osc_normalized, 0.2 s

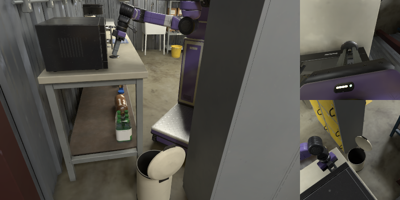R 760 -298 991, 27 -22 -94, 63 78 0, 20. Camera 1643 544 1306, -74 -47 -48, -55 84 2

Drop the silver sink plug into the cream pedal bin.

[-0.003, -0.001, 0.097, 0.000, 0.000, 0.000, 1.00]
